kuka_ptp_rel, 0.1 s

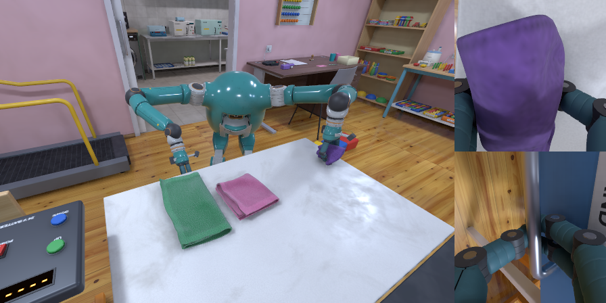R joints 116 88 -83 115 68 -41 37, 643 -209 657, 56 32 -77, 67 37 64, 0, tips 0 -2 144, 12 4 146, -12 5 145. L joints 135 91 -80 95 -82 95 -16, 587 363 776, 10 5 -99, 64 -77 3, 8, tips 0 14 141, 12 -11 144, -12 -12 143. Torso joints 175. Base. Camera 1321 -61 1279, -83 1 -55, -1 100 3

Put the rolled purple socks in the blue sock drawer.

R: PTP_REL {A1 -0.76, A2 3.01, A3 0.13, A4 2.85, A5 0.70, A6 0.17, A7 -0.47}
L: GRIP(0.0)
L: SET_thumb({thumb_x 0.0, thumb_y 6.0, thumb_z 2.0})
L: SET_index({index_x 0.0, index_y -4.2, index_z 2.2})
L: SET_middle({middle_x 0.0, middle_y -4.9, middle_z 1.8})
